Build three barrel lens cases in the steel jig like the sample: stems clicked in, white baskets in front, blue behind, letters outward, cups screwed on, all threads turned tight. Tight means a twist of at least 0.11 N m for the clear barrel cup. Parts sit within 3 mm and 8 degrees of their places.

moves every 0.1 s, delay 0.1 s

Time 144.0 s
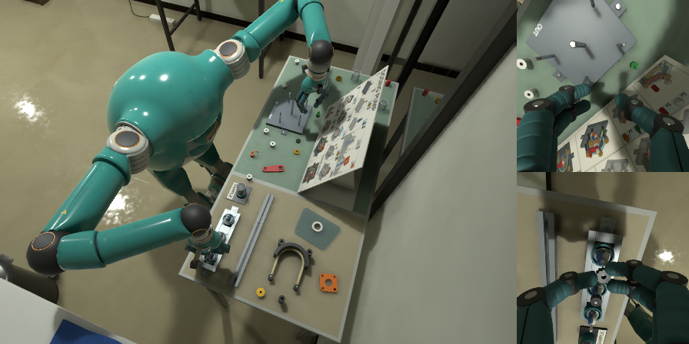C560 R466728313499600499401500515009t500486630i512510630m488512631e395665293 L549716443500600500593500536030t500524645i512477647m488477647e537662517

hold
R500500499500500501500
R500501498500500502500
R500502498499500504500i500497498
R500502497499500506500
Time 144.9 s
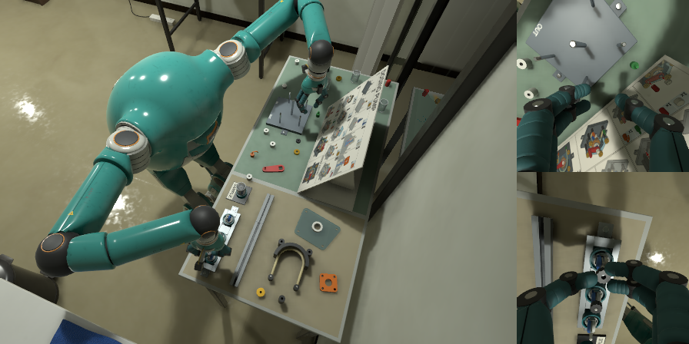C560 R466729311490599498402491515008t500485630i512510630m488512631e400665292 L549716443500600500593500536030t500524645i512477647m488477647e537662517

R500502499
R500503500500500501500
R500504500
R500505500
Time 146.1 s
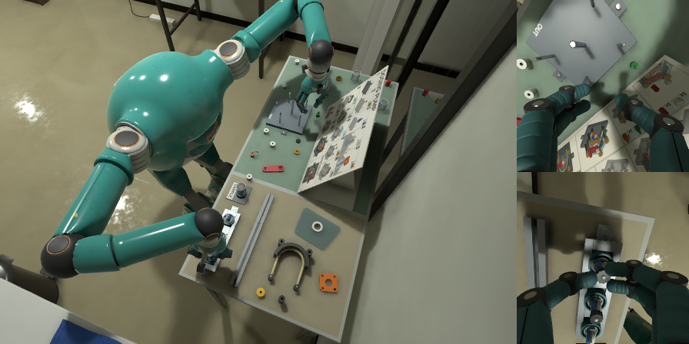C560 R466732311488599497402489515009t500485629i512510630m488511631e402666292 L549716443500600500593500536030t500524645i512477647m488477647e537662517

hold
Lt500508503i500493502m500493502
Lt500524505i500478504m500478504
Lt500539503i500460502m500460502
Lt500539499i500460499m500460499
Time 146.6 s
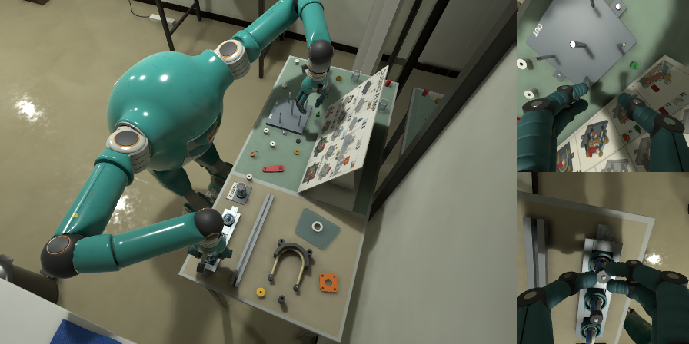C560 R466732311488599497402489515009t500485629i512510630m488511631e402666292 L549716443500600500593500536058t500539650i512464650m488464650e537662517

Lt500528495i500473496m500473496
Lt500515496i500484496m500484496
Lt500508497
hold
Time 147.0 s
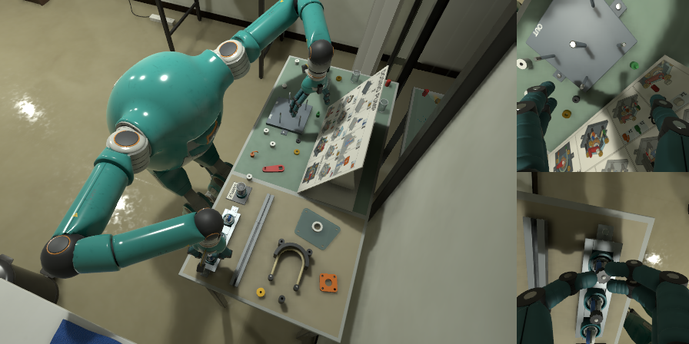C560 R466732311488599497402489515009t500485629i512510630m488511631e402666292 L549716443500600500593500536126t500573646i512429648m488429648e537662517

Rt500501500m500498499 L500500499t500497499i500503499m500503499
R500500500i500499500m500499500 L499500497t500488500i500511500m500512500
R500499500t500499500i500501500m500501500 L498501495t500488500i500511500
Rt500498500i500502500m500502500 L497501494500501500500t500489500i500511500m500511500
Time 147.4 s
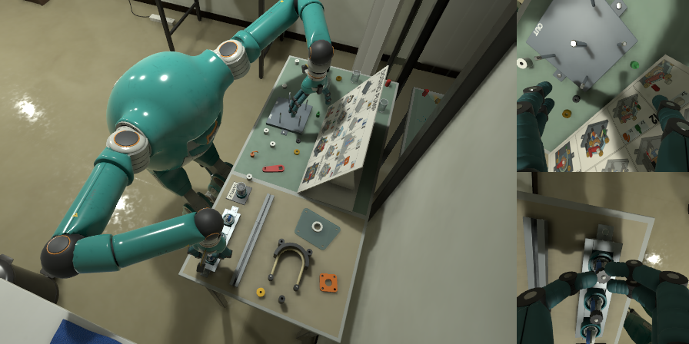C560 R466732311488599497402489515009t500485630i512510630m488511631e402666292 L548716442500600500593500536116t500567646i512434647m488435647e538662516

Rt500496500i500504500m500504500 L497501494t500493499i500511499m500510499
R500499500t500495500i500505500m500505500 L497501493500501500500t500494499i500511499m500510499
R500497500i500507501m500507500 L496502492t500495500i500511500m500511500
R500491500i500506501 L495503490500502500500t500494500i500513496m500512497
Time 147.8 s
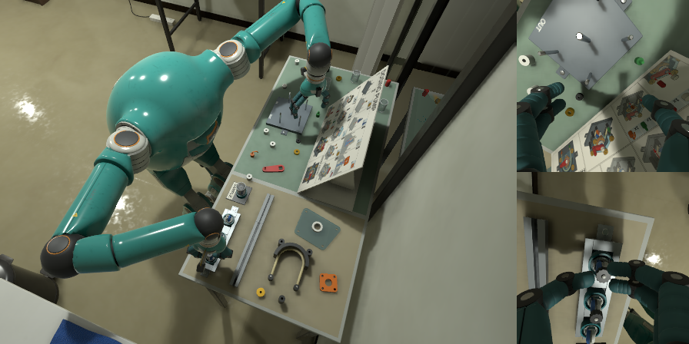C560 R466732311488599497402489515017t500481630i512514630m488516631e402666292 L547716439500600500594500535093t500557645i512448646m488447646e540662513

R500484500500502499500 L495503489t500492500i500513492m500512493
R499476498500507499500 L495503488500502500500t500492500i500513487m500513488
R498471494501512498500 L495504488500502500500t500491499i500512488m500513487
R496469487501518497500i500501500 L494506488500503500500t500491495i500511492m500511491
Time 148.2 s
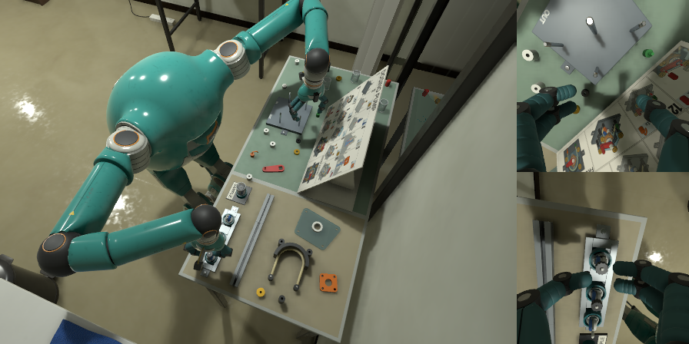C560 R466724310489599498403490522023t500479630i512519631m488520631e399664293 L545718434500600500595500532068t500549645i512465636m488464637e544662508

R493471479500523496500 L494509488499503500500t500491491i500510496m500510495
R492479472500525496500 L495511488499503500500t500490488m500507499e506499489
R491490468500525496500 L495511488500504501500t500489488e507499487
R491497468499522497500 L495511489500503500500t500490492i500502500m500503500e506499488
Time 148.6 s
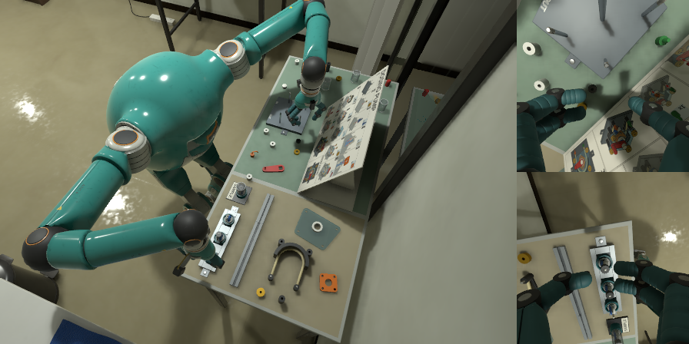C560 R463713300496600501416496554024t500479630i512520631m488520631e391662295 L543722429500600500596500528043t500536635i512476631m488475631e547662503

R492501471499517498500 L496511492500503500500t500492496e505501490
R493504476499513498500 L497511494t500494499e505504493
R495505481499509498500 L497512495500502500500t500506504i500501500e505505494
R497506487499505499500 L497512496500503500500t500497501e503502494
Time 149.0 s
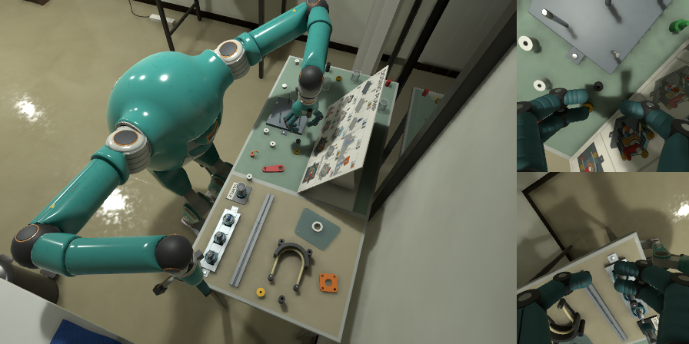C560 R460714288500600501431499573024t500479630i512520631m488520631e386662296 L541727425500600500597500524032t500526629i512477631m488477631e549663499

R498507493499502500500 L498512496e503503495
L499510497499501500500
L499509498500501500500t500498499
L500508499500501500500
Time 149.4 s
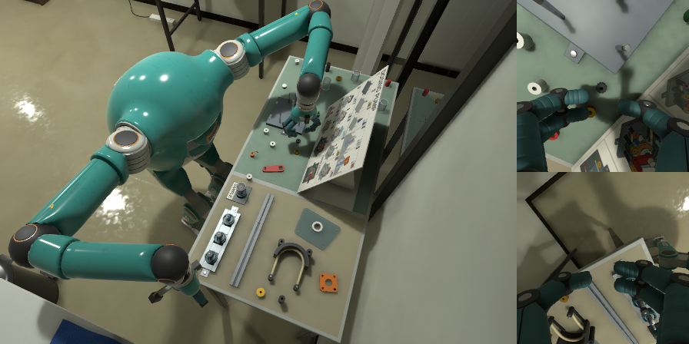C560 R459716285500600500434500575024t500479630i512520631m488520631e386663296 L540732424500600500598500521030t500524630i512477631m488477631e551664497

L500507499500501500500
L499507500
L499506499
L500504499
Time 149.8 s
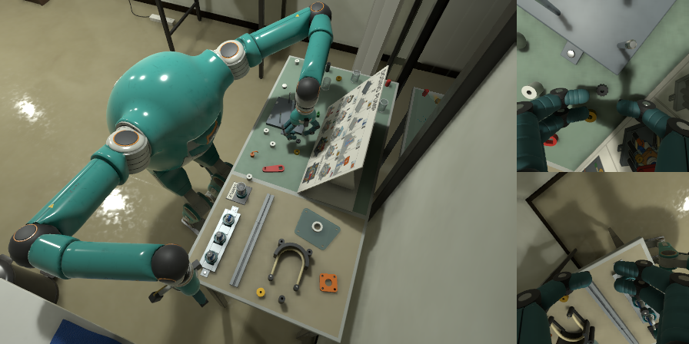C560 R459716285500600500434500575024t500479630i512520631m488520631e386663296 L540735423500600500598500520030t500524630i512478631m488477631e551665496

L500503500
L500503500
L500503500500501500500
hold
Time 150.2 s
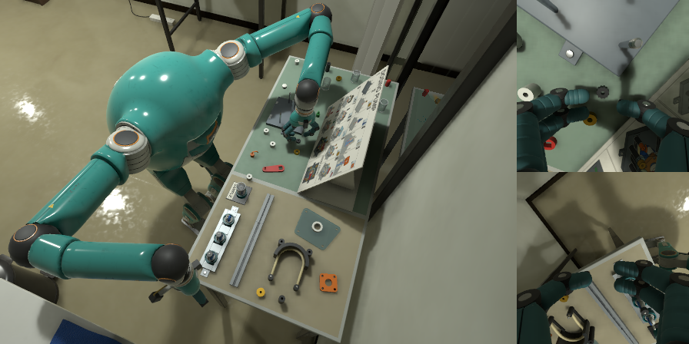C560 R459716285500600500434500575024t500479630i512520631m488520631e386663296 L540736423500600500598500520030t500524630i512478631m488477631e551666496

hold
hold
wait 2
L500506500t500495500i500505500m500505500
L500511500
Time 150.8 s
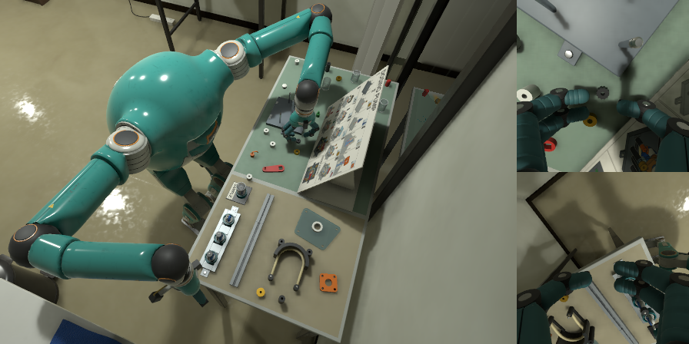C560 R459716285500600500434500575024t500479630i512520631m488520631e386663296 L540738423500600500598500519028t500523630i512478631m488478631e552666496

L500514501i500505500m500505500
L500514500t500497500i500505500m500505500
L500510500t500497500i500505500m500505500
L500506500i500505500m500505500
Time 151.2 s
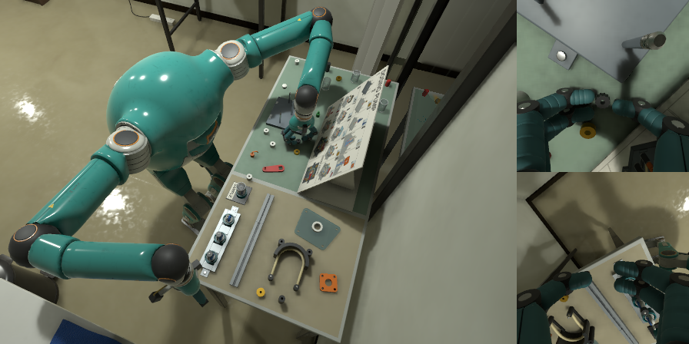C560 R459716285500600500434500575024t500479630i512520631m488520631e386663296 L540743423500600501598500519017t500518630i512485631m488484631e552668495

L500503500t500496500i500505500m500505500
Lt500496500i500505500m500505500
Lt500496500i500505500m500505500
Lt500500499i500501499m500501499
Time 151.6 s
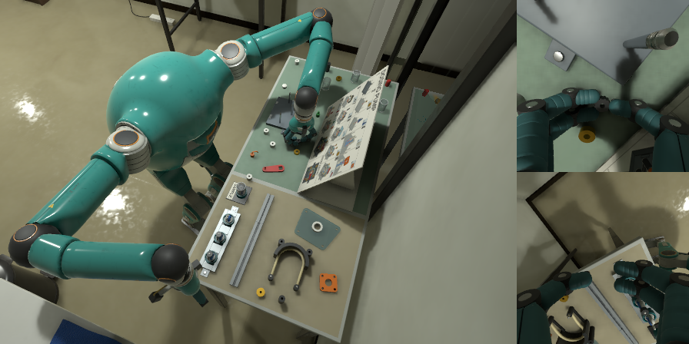C560 R459716285500600500434500575024t500479630i512520631m488520631e386663296 L540744423500600500598500519010t500515630i512489631m488489631e552669495

Lt500498498i500502498m500502498
hold
L500499500t500497498i500503499m500503499
L500494500
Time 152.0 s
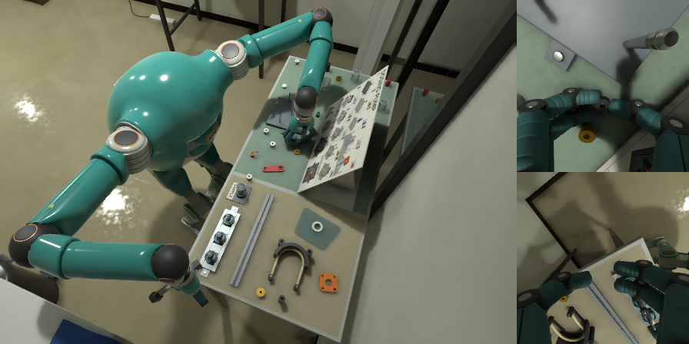C560 R459716285500600500434500575024t500479630i512520631m488520631e386663296 L540744423500600501598500519009t500515629i512489630m488489631e552669495

L500487499t500497499
L498478496
L494470492
L486466481e504487480
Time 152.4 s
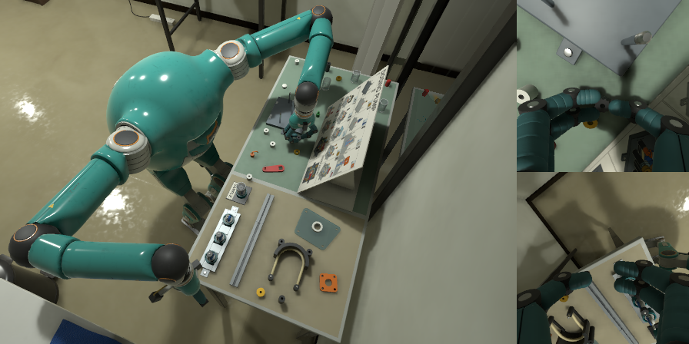C560 R459716285500600500434500575024t500479630i512520631m488520631e386663296 L539734421500600500598500519009t500515629i512489631m488489631e552666494

L478467470e507484465
L471474461e509487451
L467481456e507490441
L465488453e503491437
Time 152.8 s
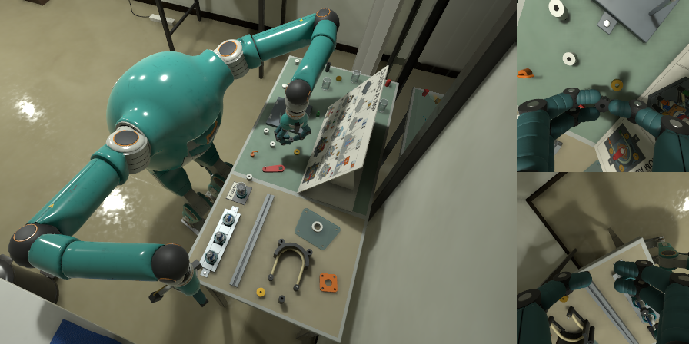C560 R459716285500600500434500575024t500479630i512520631m488520631e386663296 L527722405500600500598500519009t500515629i512489631m488489631e556660474

L464494453e497492436
L464497452e492495437
L464499452e487497439
L464500452e482498441
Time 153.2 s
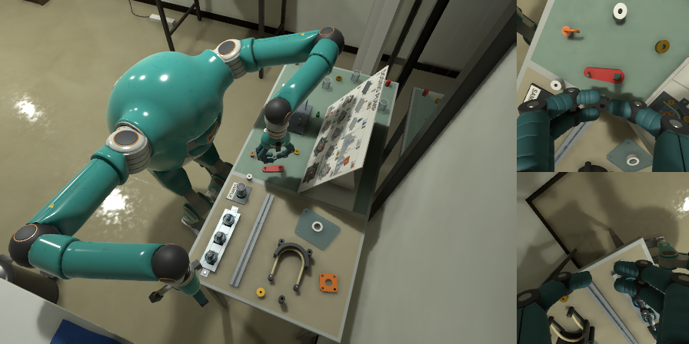C560 R459716285500600500434500575024t500479630i512520631m488520631e386663296 L511721384500600501598499519009t500515629i512489631m488489631e553657445

L464500452e477497444
L464501452
L464501452
L465502455
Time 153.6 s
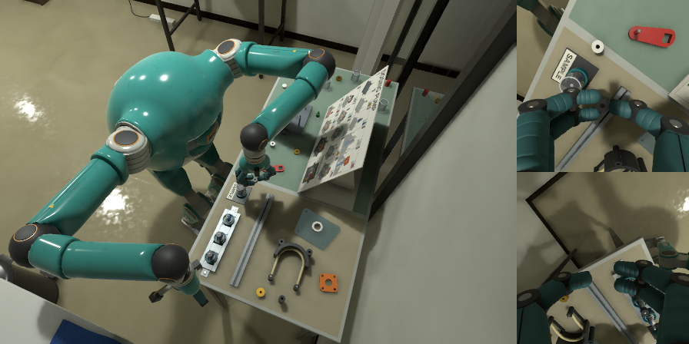C560 R459716285500600500434500575024t500479630i512520631m488520631e386663296 L496721362500600501598499519009t500515629i512489631m488489631e541657421

L468503457
L472504462
L477505469
L482506475
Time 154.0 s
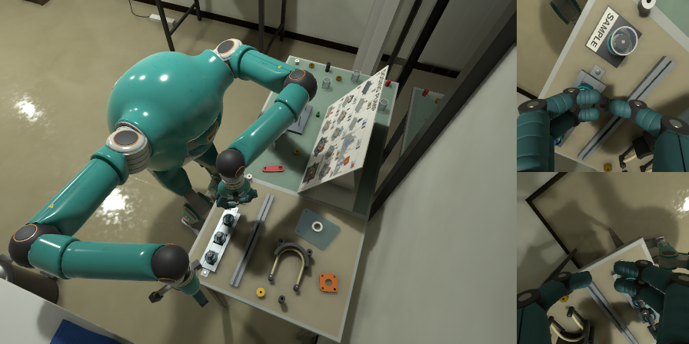C560 R459716285500600500434500575024t500479630i512520631m488520631e386663296 L483723345500600501598499519009t500515629i512489631m488489631e527660405

L486507481
L491507488
L496507494
Lt500498500i500503498m500503498
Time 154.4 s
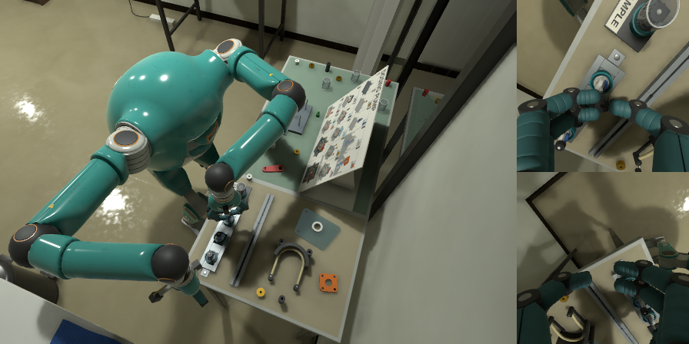C560 R459716285500600500434500575024t500479630i512520631m488520631e386663296 L479726339500600501598499519009t500515629i512489631m488489631e522662400

hold
L500500500
hold
hold
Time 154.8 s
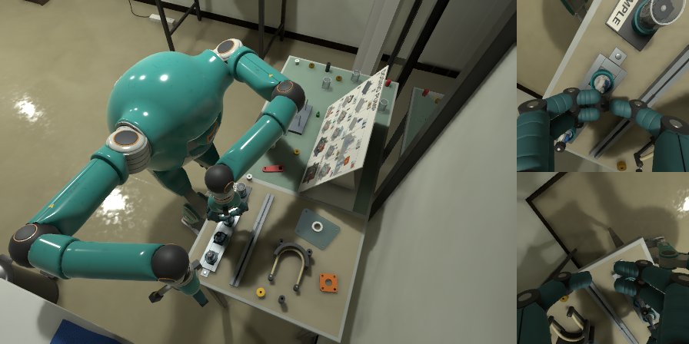C560 R459716285500600500434500575024t500479630i512520631m488520631e386663296 L479726339500600500598500519009t500516630i512490631m488489631e522662400

L500502501500500502500
L499503503
L499504503500500503500
L499504503500500503500
L499503503501500502500
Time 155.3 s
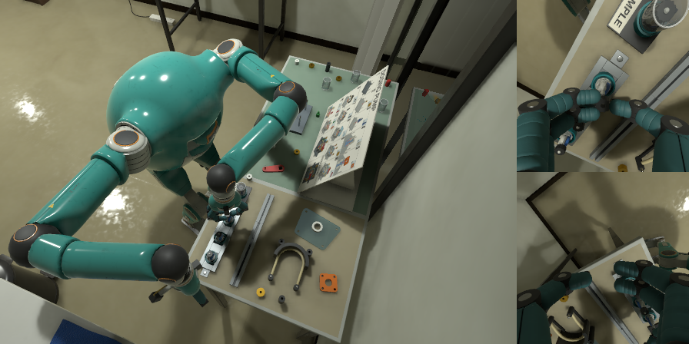C560 R459716285500600500434500575024t500479630i512520631m488520631e386663296 L478728340497600500598503519009t500516630i512490631m488489631e524664401

L499502502
L500503501500500501500
L500503501
L500504500
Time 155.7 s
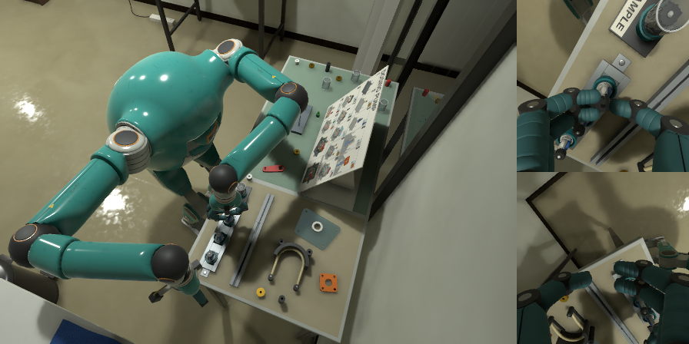C560 R459716285500600500434500575024t500479630i512520631m488520631e386663296 L478729341495600501598505519009t500516630i512490631m488489631e525665401

L500504500
L500505500
L500504500
L500503500
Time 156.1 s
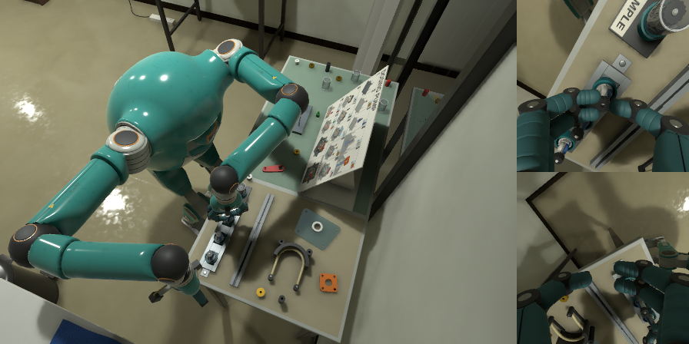C560 R459716285500600500434500575024t500479630i512520631m488520631e386663296 L478731341495600501598505519009t500516630i512490631m488489631e525666401

L500503500
hold
hold
hold
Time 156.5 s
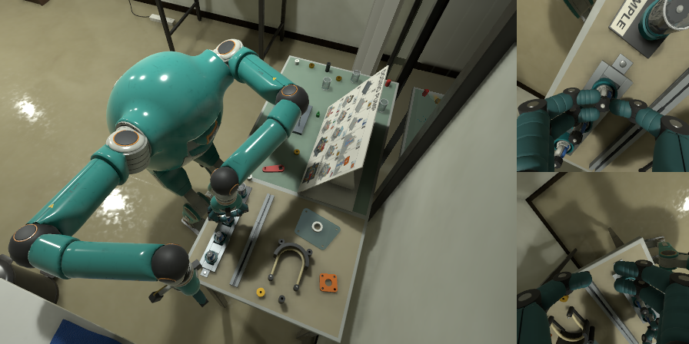C560 R459716285500600500434500575024t500479630i512520631m488520631e386663296 L478732341495600501598505519009t500516630i512490631m488489631e525666401

L500499500t500499499i500501499m500501499
Lt500500499i500501500m500501500
L500499500t500502500i500498500m500498500
Lt500503500i500497500m500497500
L500499500t500504500i500495500m500495500
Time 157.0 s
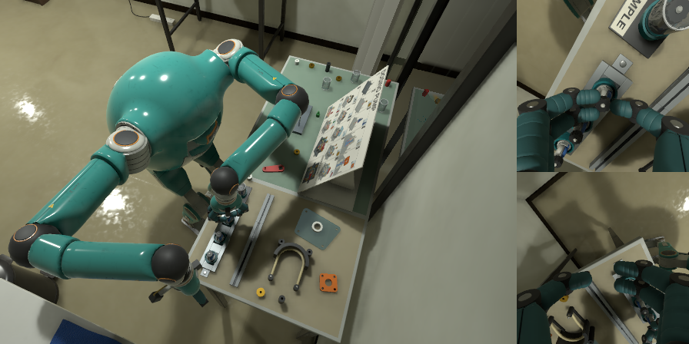C560 R459716285500600500434500575024t500479630i512520631m488520631e386663296 L478731341495600501598505519012t500517630i512489631m488489631e525666401

L500498500t500506500i500492500m500492500
L500495500t500503500
L500492500
L500490500t500499500
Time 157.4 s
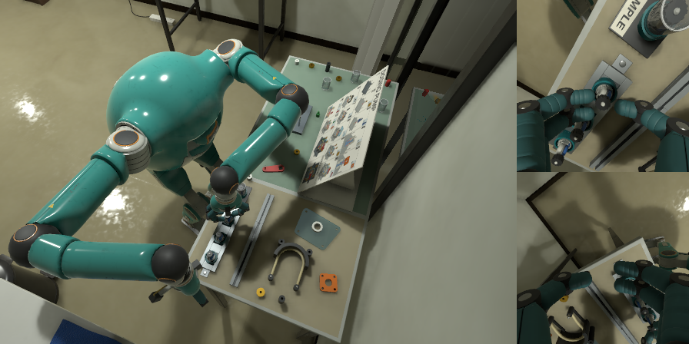C560 R459716285500600500434500575024t500479630i512520631m488520631e386663296 L478730341495600501598505519024t500522630i512481631m488481631e525665401

L500490500
L500492500
L501495500
hold
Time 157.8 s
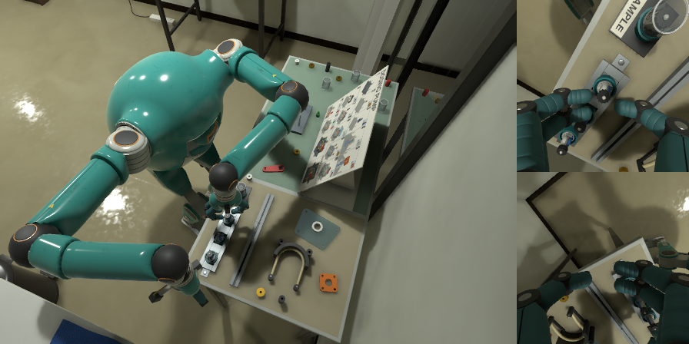C560 R459716285500600500434500575024t500479630i512520631m488520631e386663296 L478726341495600501598505519024t500521630i512480631m488480631e525663402

L500499500
hold
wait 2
Lt500506506i500494506m500494506
Lt500521514i500477515m500477515
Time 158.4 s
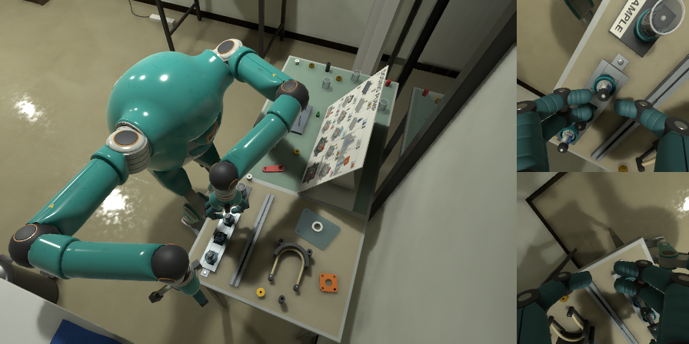C560 R459716285500600500434500575024t500479630i512520631m488520631e386663296 L478725341495600501598505519026t500522631i512479632m488479632e525663402

Lt500541516i500458516m500458516
Lt500545510i500454509m500454509
Lt500530503
Lt500517498i500484498m500485498
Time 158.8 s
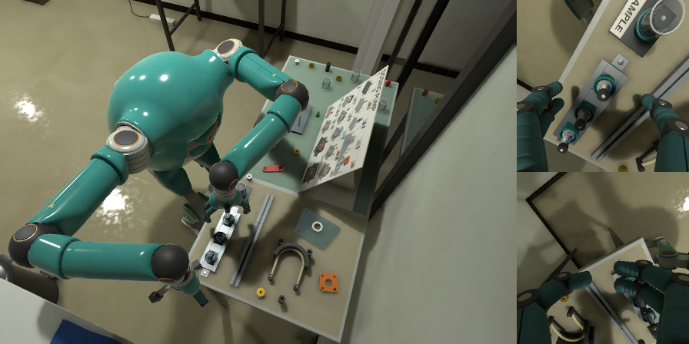C560 R459716285500600500434500575024t500479630i512520631m488520631e386663296 L478726341495600501598505519121t500569647i512431648m488431648e525663402

Lm500495499
hold
L500499500t500497500i500504500m500503500
L501492502t500488500i500512500m500512500
L504484506
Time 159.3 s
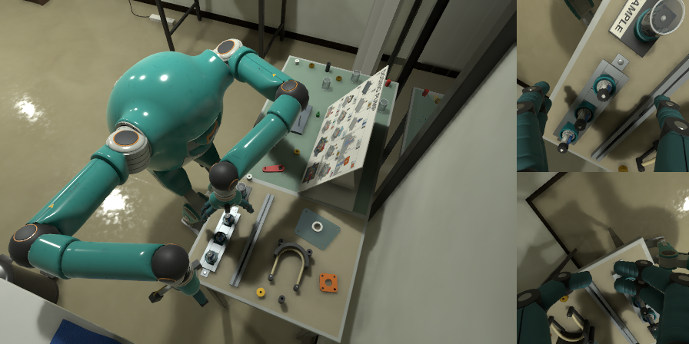C560 R459716285500600500434500575024t500479630i512520631m488520631e386663296 L478725341495600501598505519126t500573646i512429647m488429647e525662402

R500500500 L510480517t500490499i500510499m500510499
L517479530500500499500t500493499i500510499m500510499
L525482543t500494500i500511500m500511500
L529487551t500495500i500512500m500512500
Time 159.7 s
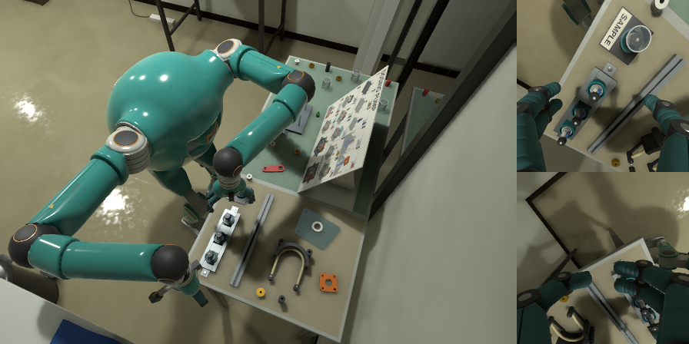C560 R459716285500600500434500575024t500479630i512520631m488520631e386663296 L483716351496600500598504519099t500559646i512444646m488443647e534656413

L532492555t500494500i500513500m500512500
L532496556t500493500i500512500m500512500
L532498558t500492500i500512500m500512500
L532499558501500499500t500491500i500511500m500512500e525498562
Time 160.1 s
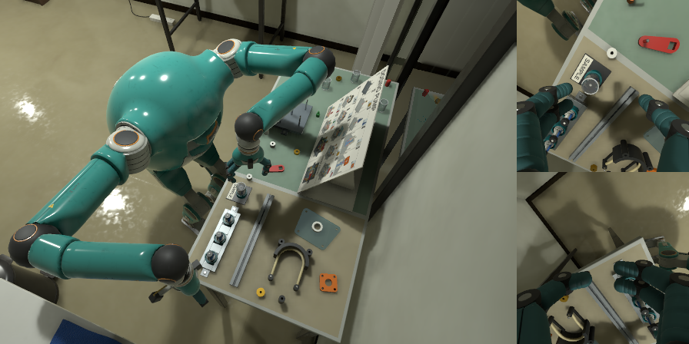C560 R459716285500600500434500575024t500479630i512520631m488520631e386663296 L497713375496600500598504519077t500552646i512458647m488457647e549655437

L533500557t500491500i500505500m500505500e519499565
L534501556t500491500i500505500m500505500e514504568
L535501556t500491500e507506571
L536501555501500499500t500500499i500501500m500502500e500506574
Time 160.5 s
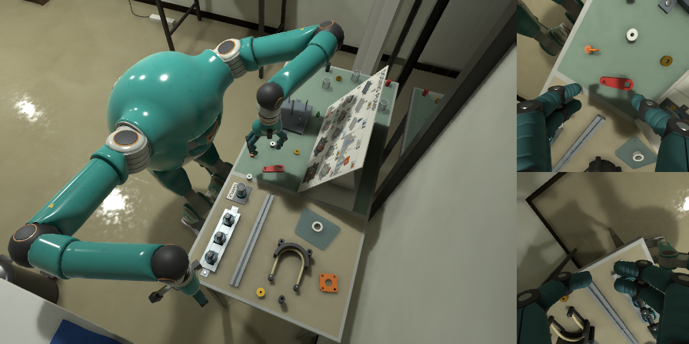C560 R459716285500600500434500575024t500479630i512520631m488520631e386663296 L511713401496600500598504519058t500541646i512466647m488466647e555656468

L536500553t500497499i500505499m500505499
L538500553t500495500i500501500m500501500
L539500552t500495500
L540500550501500499500t500495500
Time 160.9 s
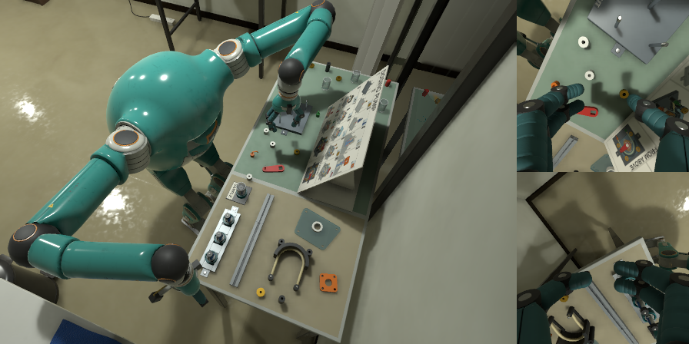C560 R459716285500600500434500575024t500479630i512520631m488520631e386663296 L527713424497600499598503519051t500537645i512469646m488469646e547660501

L542500549t500498500i500502500m500502500
L543500548501500499500t500498500i500499500m500499500
L544499548i500499500m500499500
L545499546m500499500e472504529
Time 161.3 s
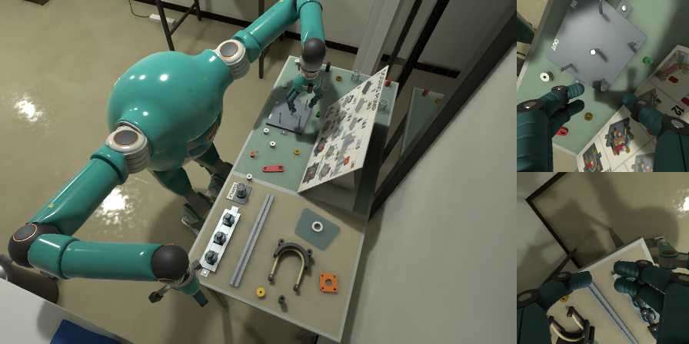C560 R459716285500600500434500575024t500479630i512520631m488520631e386663296 L545713447497600500598503519048t500533645i512469647m488469647e532661522

L546500545501500498500
L547500544
L549500544
L550500542
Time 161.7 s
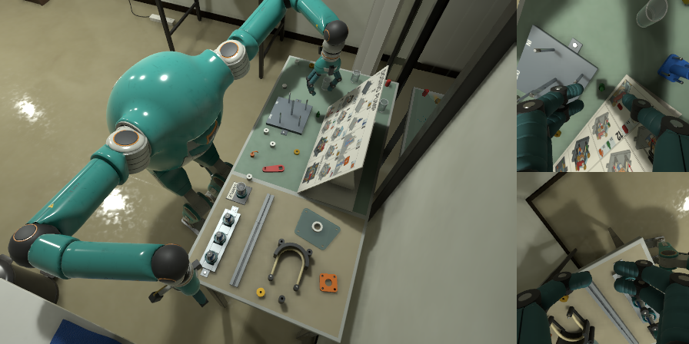C560 R459716285500600500434500575024t500479630i512520631m488520631e386663296 L565713468498600500598502519048t500533645i512468647m488468647e524662529

L550501542
L549502542
L548505541500500498500
L547508538
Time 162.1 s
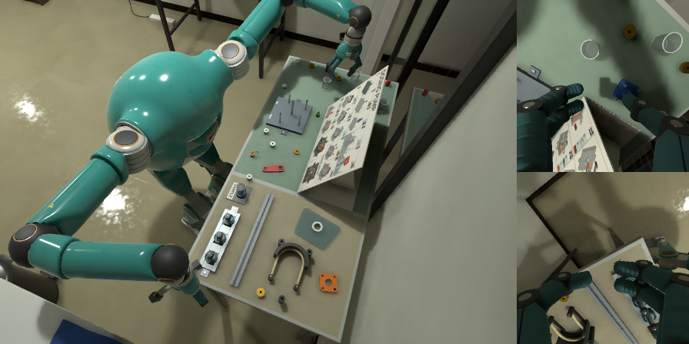C560 R459716285500600500434500575024t500479630i512520631m488520631e386663296 L586714487498600500598502519048t500533645i512468647m488468647e525662528

L541512533
L534516527
L525518520
L517519512
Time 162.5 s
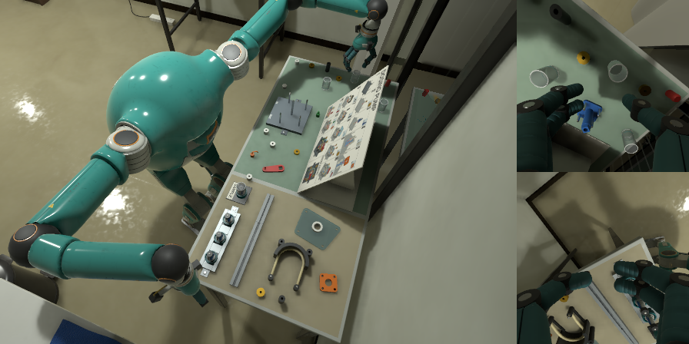C560 R459716285500600500434500575024t500479630i512520631m488520631e386663296 L602719502499600500598501520048t500533645i512468647m488468647e531663523

L510517505
L504512501
L501506499
L500502499
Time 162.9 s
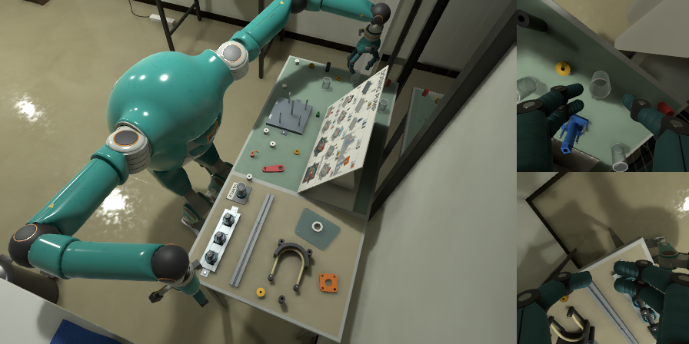C560 R459716285500600500434500575024t500479630i512520631m488520631e386663296 L606725505500600500598500519048t500533645i512468647m488468647e533664522

hold
hold
hold
L499505502t500495500i500505500m500505500
L497510503
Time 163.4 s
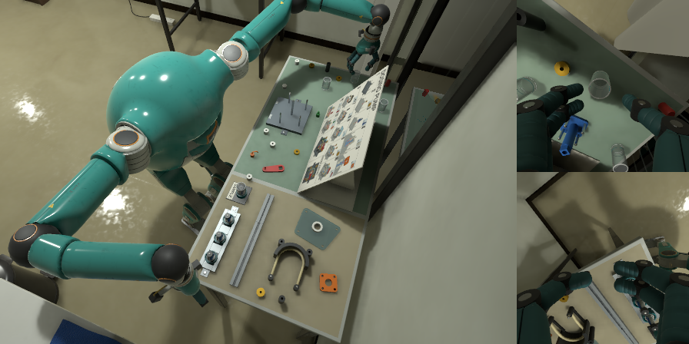C560 R459716285500600500434500575024t500479630i512520631m488520631e386663296 L606726505500600500598500519046t500532645i512469647m488469647e533664522

L497513503t500495500i500505500m500505500
L498513502t500495500i500505500m500505500
L499510501t500495500i500505500m500505500
L500506501t500495500i500505500m500505500
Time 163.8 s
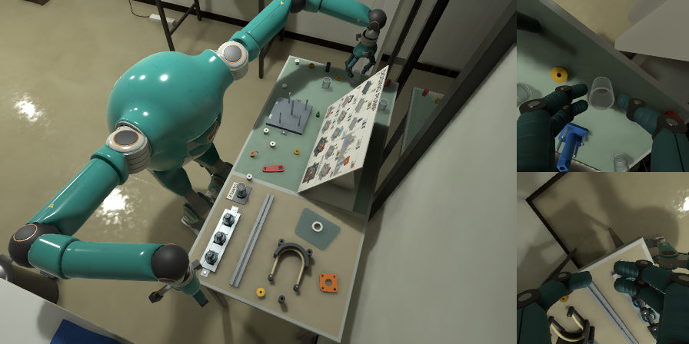C560 R459716285500600500434500575024t500479630i512520631m488520631e386663296 L605732506500600500598500519033t500526645i512475646m488475647e532664523

Lt500495500i500505500m500505500
Lt500495500i500505500m500505500
Lt500498500i500505500m500505500
Lt500497499i500502499m500502499
Lt500491497i500506498m500506498
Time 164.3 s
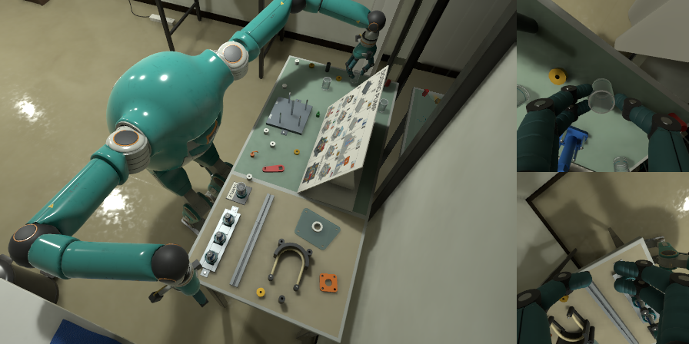C560 R459716285500600500434500575024t500479630i512520631m488520631e386663296 L605732506500600500598500519026t500522646i512480647m488480647e532664523

Lt500485494i500510496m500510496
L500499500t500483494i500511496m500512496
L500494500i500512496m500513496
L499486499
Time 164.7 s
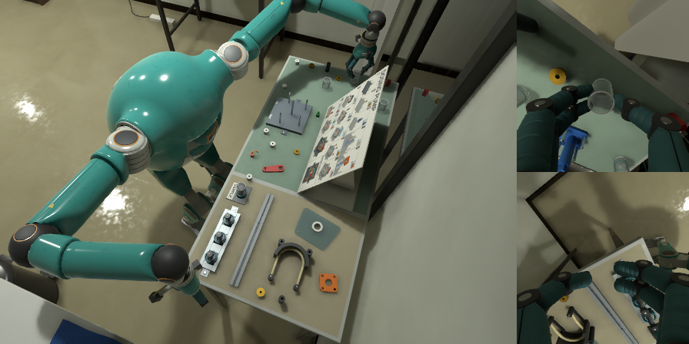C560 R459716285500600500434500575024t500479630i512520631m488520631e386663296 L605731506500600500598500519023t500520645i512480646m488480647e532664523

L496476495
L492468489
L483465477500499500500
L474468466
